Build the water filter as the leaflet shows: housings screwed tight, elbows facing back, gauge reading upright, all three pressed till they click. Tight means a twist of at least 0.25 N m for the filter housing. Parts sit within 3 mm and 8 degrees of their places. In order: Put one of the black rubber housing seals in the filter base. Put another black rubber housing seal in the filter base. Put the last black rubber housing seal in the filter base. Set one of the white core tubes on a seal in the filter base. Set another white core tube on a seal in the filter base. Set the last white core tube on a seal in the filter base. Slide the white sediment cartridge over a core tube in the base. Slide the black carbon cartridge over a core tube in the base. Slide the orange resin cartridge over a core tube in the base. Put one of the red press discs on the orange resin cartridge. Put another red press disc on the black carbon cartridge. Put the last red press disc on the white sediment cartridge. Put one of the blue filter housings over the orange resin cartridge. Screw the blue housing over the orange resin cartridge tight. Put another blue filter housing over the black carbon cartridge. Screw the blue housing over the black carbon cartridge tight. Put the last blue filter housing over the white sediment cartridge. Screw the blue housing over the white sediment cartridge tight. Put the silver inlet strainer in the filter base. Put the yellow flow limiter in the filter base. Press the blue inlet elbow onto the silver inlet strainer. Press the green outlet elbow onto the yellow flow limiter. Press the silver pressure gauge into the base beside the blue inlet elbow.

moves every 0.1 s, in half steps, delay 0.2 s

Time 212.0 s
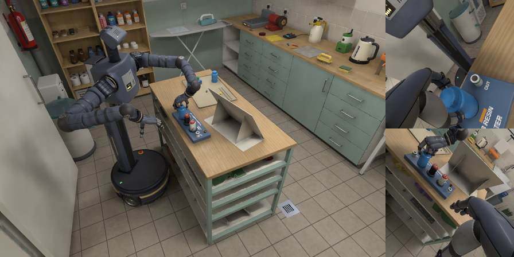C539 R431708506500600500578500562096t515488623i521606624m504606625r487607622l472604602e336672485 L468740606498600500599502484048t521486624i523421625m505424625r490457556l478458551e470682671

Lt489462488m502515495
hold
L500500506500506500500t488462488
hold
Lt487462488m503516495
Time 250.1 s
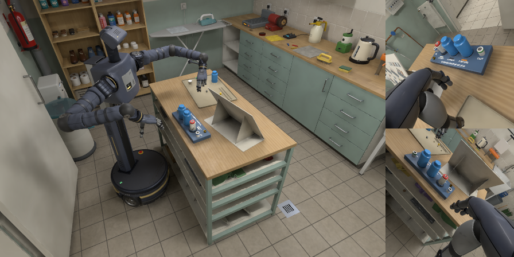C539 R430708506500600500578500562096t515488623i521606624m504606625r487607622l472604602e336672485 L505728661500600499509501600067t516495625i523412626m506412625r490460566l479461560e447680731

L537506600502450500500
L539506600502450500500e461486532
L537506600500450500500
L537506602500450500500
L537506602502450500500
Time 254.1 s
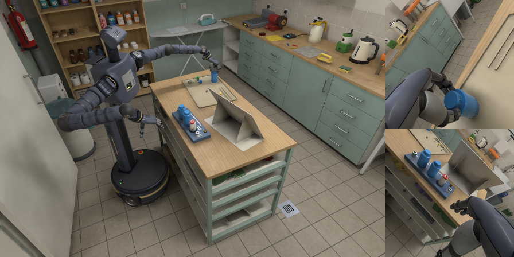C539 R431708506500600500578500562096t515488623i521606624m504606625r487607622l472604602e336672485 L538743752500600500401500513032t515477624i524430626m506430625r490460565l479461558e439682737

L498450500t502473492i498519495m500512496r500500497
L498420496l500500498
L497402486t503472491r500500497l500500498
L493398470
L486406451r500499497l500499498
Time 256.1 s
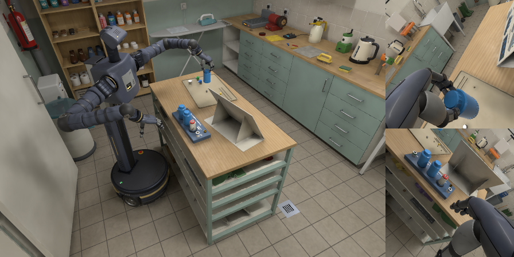C539 R430707506500600500578500562096t515488623i521606624m504606625r487607622l472604602e336672485 L516703673500600501401500515030t514476624i525431626m506431625r490458556l478458551e440670737

L469486393498502500500e550482448
L469486393e550484444
L469488395e551486436
L471486395500502500500e551482428
L471488393e548478420
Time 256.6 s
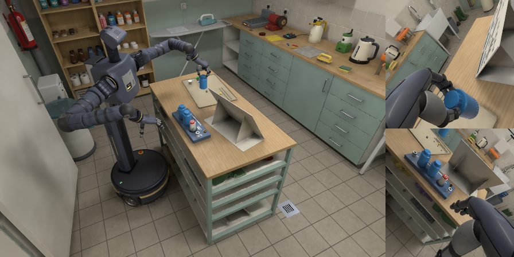C539 R430707506501600500578500562096t515488623i521606624m504606625r487607622l472604602e336672485 L508699644500600500401500516030t516477624i524431626m506432624r490457556l478458551e454666722

L471488393
L471488395
L471486395500502500500
L471486395
L469486393t502471491m501509497e522478401
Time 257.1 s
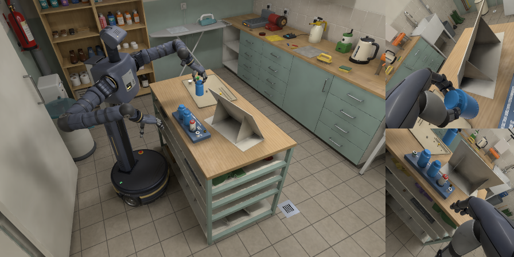C539 R431708506500600500578500562096t515488623i521606624m504606625r487607622l472604602e336672485 L500696615500600500402500518030t516477624i523431626m506432624r490457556l478458551e465661699

L469488393e513474399
L469488395500502500500
L469490395
L471500395t501474492i498517495m500508497
L472518401t501480495i498514496m500506498
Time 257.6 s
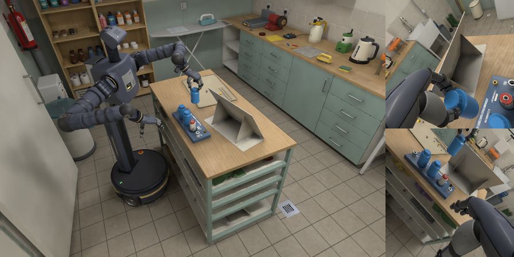C539 R430708506500600500578500562096t515488623i521606624m504606625r487607622l472604602e336672485 L492693587499600501402499519030t516477624i524431626m506432625r490457556l478458551e468656672

L478550423498502500500t501478494i498515496e493516428
L486574447t502475493i497516495m500508497
L493574474t503472492i497518495m500509497
L498558494t503471491i497518494m500510497
L500532502t503474492i498517495m500509497
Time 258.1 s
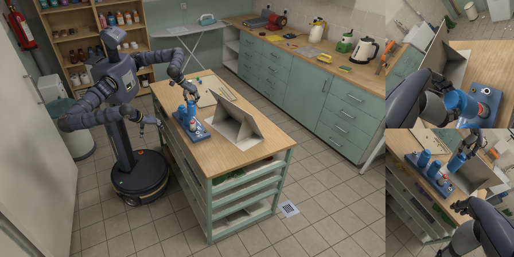C539 R430708506500600500578500562096t515488623i521606624m504606625r487607622l472604602e336672485 L487706568499600501402499519030t515477624i523431626m506432625r490457556l478458551e467662654

L498510502t502480495i498514496m500506498
L498500500
hold
L500502500
L502518502498500498500
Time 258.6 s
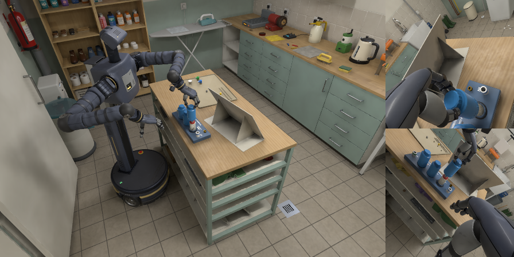C539 R430708506501600500578500562096t515488623i521606624m504606625r487607622l472604602e336672485 L487711568499600500402499519031t515477625i523431626m506432625r490457556l478458551e468664654

L502538504496500496500
L502552504496500498500
L500556502
L500558502
L500556500e502526500
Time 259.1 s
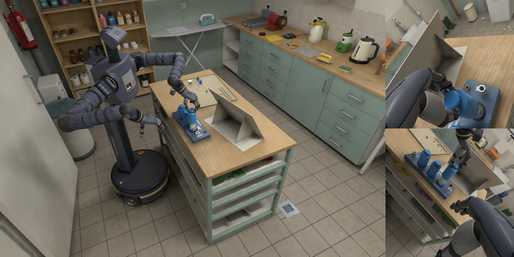C539 R431708506500600500578500562096t515488623i521606624m504606625r487607622l472604602e336672485 L487721568501600498402501519031t515477625i523431626m506432625r490457556l478458551e468670656

L500546500e500516500
L500532500e500512502
L500522502
L500518500
L500510500
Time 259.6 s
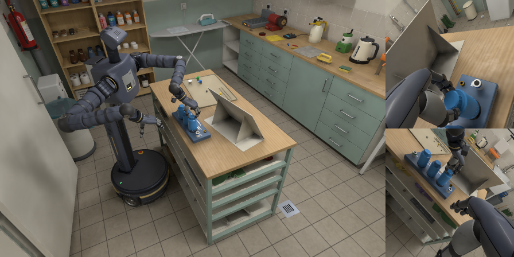C539 R430708506500600500578500562096t515488623i521606624m504606625r487607622l472604602e336673485 L487732568501600498402501519031t515477625i523431626m506432625r490457556l478458551e468676655

hold
L500502502
hold
L500502502500502500500t502476493i498516495m500507498
L500502502500522500500t503473492i498517495m500508498
L502502500500548500500t503471491i498519494m500510497
L502502500500574500500
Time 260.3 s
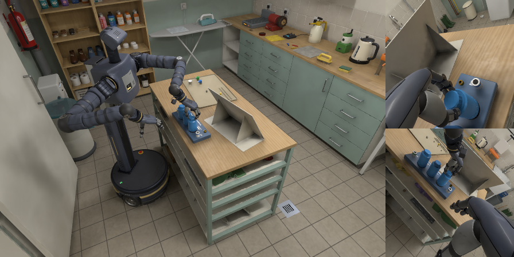C539 R430708506501600500578500562096t515488623i521606624m504606625r487607622l472604602e336673485 L487734568501600498402501522030t515477624i523431626m506432625r490457556l478458551e469676657

L500502500500592502500m500509497e507500564
L500502498500592502500e504492552
Re500502500 L500502498498582500500e502488534
L500502500498576500500
L500502498500574500500
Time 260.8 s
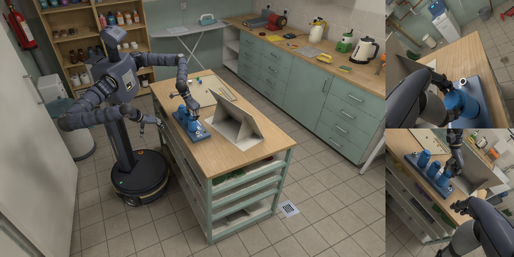C539 R431708506500600500578500562096t515488623i521606624m504606625r487607622l472604602e336672485 L487734568499600498441501581030t515477625i524432626m506432625r490457556l478458551e470675670

L498502498500574500500
L498502498500576502500
L498502498500578502500e494532464
L498502498500582502500
L498502498500590500500
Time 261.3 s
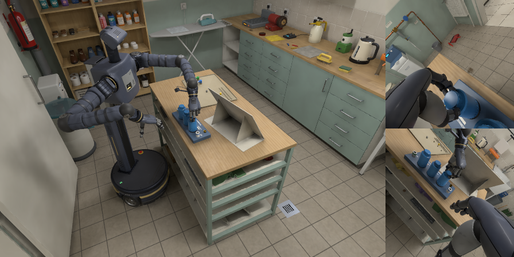C539 R431707506500600500578500562096t515488623i521606624m504606625r487607622l472604602e336672485 L487734568498600500506500600030t515477625i524432626m506432625r490457556l478458551e470682666

L496502498500596500500
L496502498500586502500
L496502500500568502500
L496502500500540500500
L496502500502516500500
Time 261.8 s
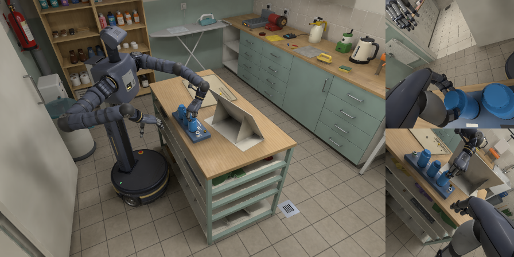C539 R431708506500600500578500562096t515488623i521606624m504606625r487607622l472604602e336672485 L487734568497600501575502566030t515477625i524432626m506432625r490457556l478458551e463684642

hold
hold
L498500500t502476493i497514495m500507497
Lt501491498i499506499m500503499
Lt500501500i500499500m500499500
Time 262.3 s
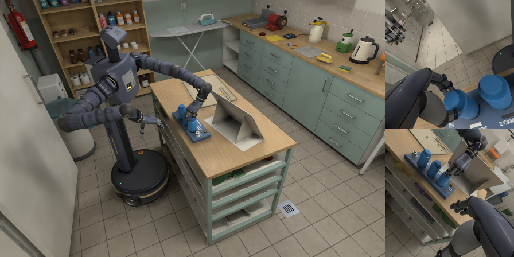C539 R431708506500600500578500562096t515488623i521606624m504606625r487607622l472604602e336672485 L487734568497600501583502556030t515477625i524432626m506432625r490457556l478458551e462683638

Lt500502500i501498500m500498500
Lt500502500i500497500m500497500
L500500500500496498500t500503500i500496500m500496500
L500498502500474498500t501509500i500489500m500489501r500501504l500501501e522500551
L502496506500448500500t501516500i500483500m500483501l501502505
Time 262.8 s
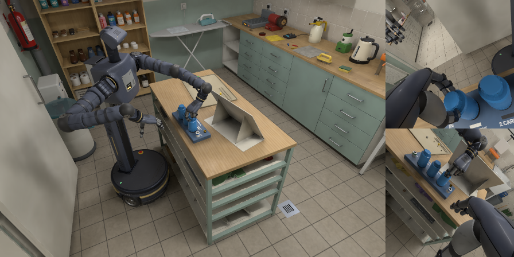C539 R430708506500600500578500562096t515488623i521606624m504606625r487607622l472604602e336672485 L487734568497600502582501557037t514481625i524429626m506430625r490457556l478458551e462683639

L502496508500422500500t501512499r500503504l500501504
L502498506498406500500t500506500r500501505l500501503e527494617
L500498502498408500500r500501505l500500502
L498500500498414500500t500499500r500500504e511460570
L498502498498422500500l500500502
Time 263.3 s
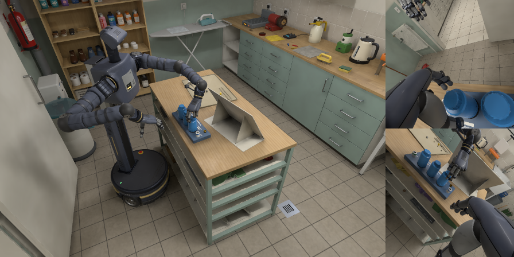C539 R431707506500600500578500562096t515488623i521606624m504606625r487607622l472604602e336672485 L487734569498600501535500594068t515495624i524412626m506412626r490460563l478460555e469682664

L498504500498428500500r500500501e503446526
L498504500498432500500l500500502
Re500500500 L498504500498432500500e500490502
Re500504500 L498504500500426500500l501500501e500538496
L502504500500420500500e497560486
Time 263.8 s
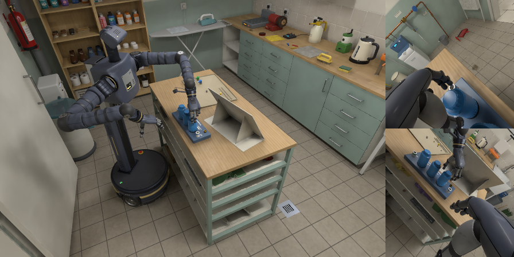C539 R431707506500600500578500562096t515488623i521606624m504606625r487607622l472604602e336671485 L487734568498600498467501594067t515494624i524412626m506412626r490460566l478460558e470672670

L504504500500412500500l501501501
L500506500500402500500
L498508498502398500500
L500512498502396500500e482514407
L500512500502408500500e480502415
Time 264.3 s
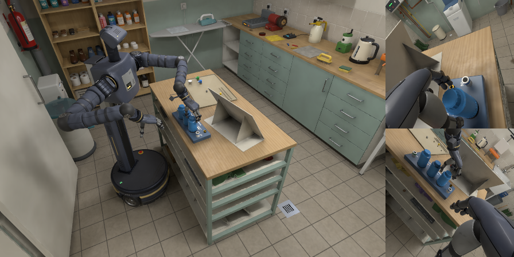C539 R431708506500600500578500562096t515488623i521606624m504606625r487607622l472604602e336671485 L487736568500600497409501542067t515494624i524412626m506412626r490460566l479461560e469681659

L500510502502424498500e479500425
L500504502502452500500e484502451
L498502502502480500500
hold
hold
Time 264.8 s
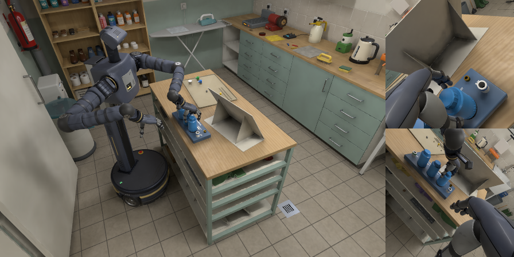C539 R430708506501600500578500562096t515488623i521606624m504606625r487607622l472604602e336672485 L487738568502600498403501477067t515494624i524412626m506412626r490460566l479461560e465682644

L500502500t500498500i500501500m500502500
Lt500495500i500504500m500505500
L500502500t500495500
Lt500495500i500504500m500505500
Lt500495500i500504500m500505500
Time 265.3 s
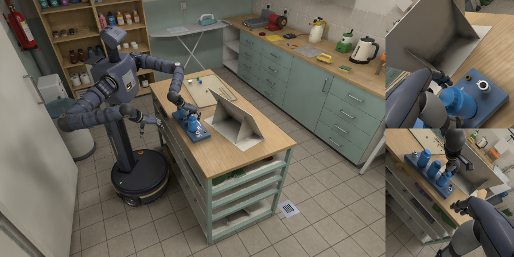C539 R431708506500600500578500562096t515488623i521606624m504606625r487607622l472604602e336672485 L487738568502600498403502477061t515491624i524414626m506415626r490460566l479461560e464682644

Li500504500m500506500
Lt500501500i500505500m500506500
Li500505500m500501500
Li500505500
L498500500500504500500t500491500i499503500m500505499
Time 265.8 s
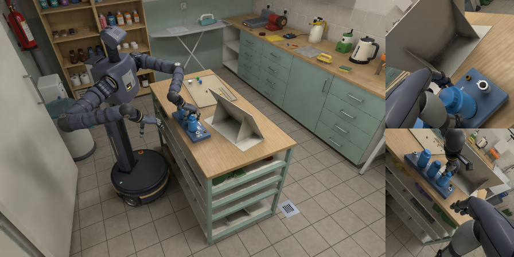C539 R431708506500600500578500562096t515488623i521606624m504606625r487607622l472604602e336672485 L487739568502600498403502477054t515489624i524420626m506421626r490460566l479461560e464682644

L498500500500526500500t501476497i499509499m500512497r500500498l500500498
L498500500500552502500t502464492i498516497m500518495r500500497
L500500500500578502500t503463490i499519496m500520493r500500497l501500497e521488567
L500500500500594500500t503462489i498521495m500522493r500500497
L500500502498602500500r500500497l501499497e516490585
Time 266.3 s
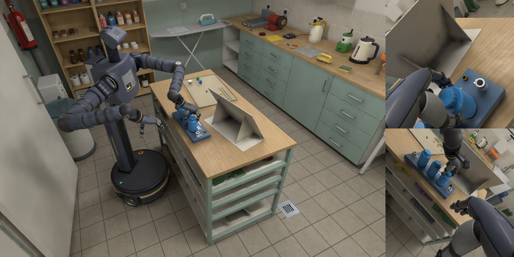C539 R430708506501600500578500562096t515488623i521606624m504606625r487607622l472604602e336672485 L487739568501600498400501503049t515486624i524421626m506422626r490460564l479461558e467681653

Re500500500 L500500500498602502500i498520496r500500497
L498500500498594502500m500521494r500500497l500500498e507486558
L498500500500584500500r500500497l500500498
L498500500500578500500e501490522
L498500500498572502500
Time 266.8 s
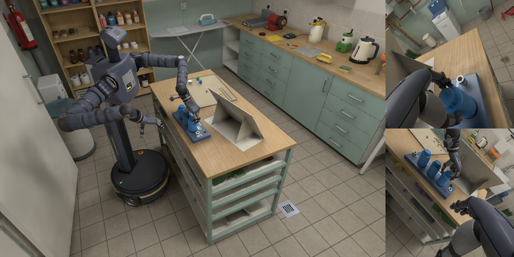C539 R431708506500600500578500562096t515488623i521606624m504606625r487607622l472604602e336672485 L487739568499600498441501581049t516486624i524421625m506422626r490460559l479461554e470678669

L498500500500570502500r500499499l500499499
L498500502500572500500
L498500502500576500500e495532470
L498500502500578500500r499499499l500499499
L498500502500588500500
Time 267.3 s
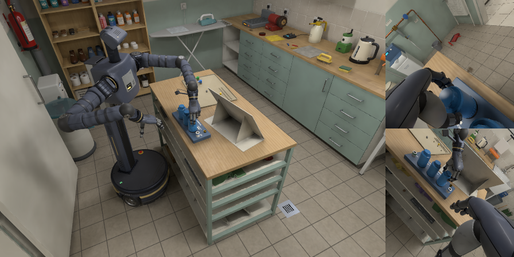C539 R431708506500600500578500562096t515488623i521606624m504606625r487607622l472604602e336672485 L487739568498600499504501600049t515486624i524421625m506422626r491459558l479459552e470684667

L498500502502598500500
L498500502502590500500r500498499
L498500502500572500500
L498500502500544500500
hold
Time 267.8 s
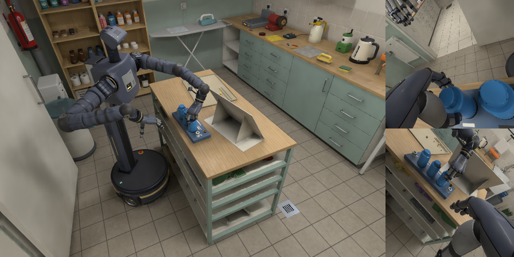C539 R431708506500600500578500562096t515488623i521606624m504606625r487607622l472604602e336672485 L487739568497600501575502567049t515486624i524422625m506422626r490458556l478459551e463686642

hold
hold
Lt503467492i498516497m500517495
L500498504t501486498i499507499m500507498
Lt500501500i500499500m500499500
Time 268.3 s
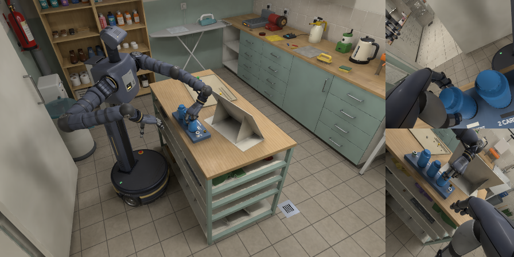C539 R431708506500600500578500562096t515488623i521606624m504606625r487607622l472604602e336672485 L487739568497600501583502556050t515487624i524422626m506422626r490457556l478459551e461686638

Lt500502500i500498500m500498500
Lt500502500i500497500m500497500
L500498502500496498500t501503500i500496500m500497500
L502494500500474498500t501508500i500491500m500491500r500502503l500500502e522496545
L502490502500448500500t500506500i500493500r500503504l500501503
L502486504500424500500t500503500m500495500r500502506l501502506
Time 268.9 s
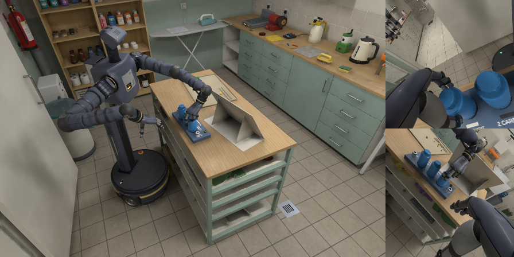C539 R430708506501600500578500562096t515488623i521606624m504606625r487607622l472604602e336672485 L487738568498600501578501563061t515493624i524416626m506416626r490458557l478459552e463685642

L500486504500410500500m500499499
L498490502498410500500t500499500r500500502l500500503e520472593
L498494500498416500500r500500502l500500502e513454569
L498498498498422500500t500499500r500500502l500500502
Re502500500 L498500498498426500500r500500502e503442526
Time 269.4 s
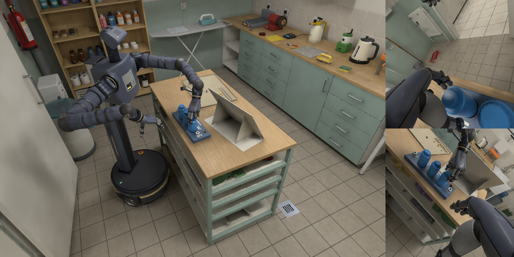C539 R431707506500600500578500562096t515488623i521606624m504606625r487607622l472604602e336672485 L487736568498600500513500599068t515495624i524412626m506412625r490460563l478460558e470680667

L498500500498430500500r500500502
L500498502500432500500e500484504
Re500500498 L498500500500428500500e500532498
Re500500498 L500500500500422500500e499554488
L502500500500414500500
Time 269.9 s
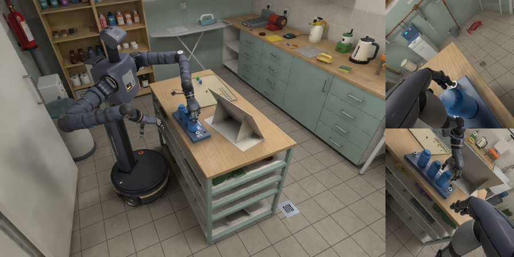C539 R430707506501600500578500562096t515488623i521606624m504606625r487607622l472604602e336672485 L487736568499600498450501586068t515495624i524412626m506412625r490460566l479460559e470674670

L502502500500404500500
L500504498500396498500
L498512498502394500500
L498514500502406500500e478516415
L498512500502424500500e479498425
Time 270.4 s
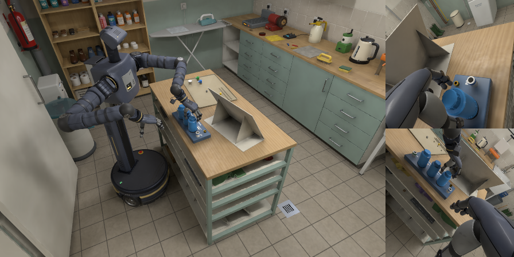C539 R430708506500600500578500562096t515488623i521606624m504606625r487607622l472604602e336672485 L487737568501600497401501516068t515495624i524412626m506412625r490460566l479460559e468681655

L498508502502450500500
L500502502502478500500
L500500502
hold
Lt500499500m500501500
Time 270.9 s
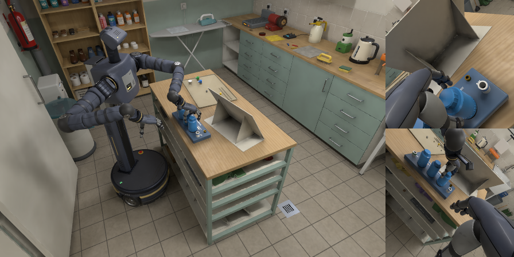C539 R430708506500600500578500562096t515488623i521606624m504606625r487607622l472604602e336672485 L487738568502600498403502477068t515495624i524412626m506412625r490460566l479460559e465681644

Lt500495500i500504500m500505500
L500502500
L500504500t500495500i500504500m500505500
Lt500495500i500505500m500505500
Lm500505500
Lt500501500i500505500m500505500
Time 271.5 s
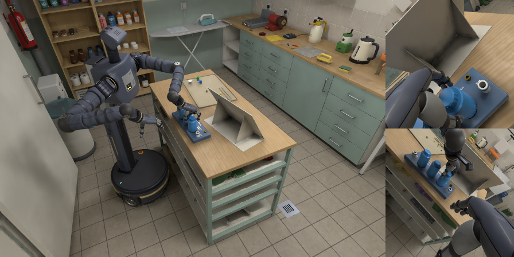C539 R430708506500600500578500562096t515488623i521606624m504606625r487607622l472604602e336672485 L487739568502600498403502477058t515490624i524416626m506417625r490460566l479460559e464681644

Lt500501500i500505500m501500500
Li500501500m500499500
Lt501485499i499506499m500507499r500500499l500500499
Lt502470495i499513498m499514497r500500497l500500497
L498498500500516500500t503462490i498518496m500518495l501500497
L500498500500540500500i498518496r500500497
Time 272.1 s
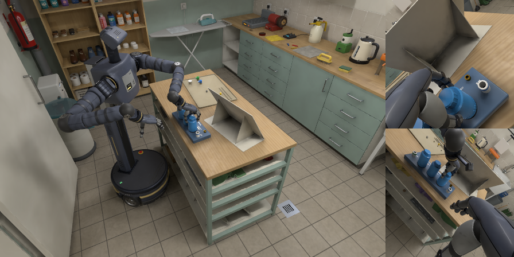C539 R431708506500600500578500562096t515488623i521606624m504606625r487607622l472604602e336672485 L487739568502600498403501477051t515487624i524421625m506421625r490460565l478460559e465681644

L500498502500566500500t502463490i498521496m500520494r500500497l501499498e519488559
L500498502498588500500l500500498
L500500502498600500500r500500497l500500498e520486589
Re500508500 L500500502500604500500i498520496l500500498
L500500500500596500500r500499497l500499498
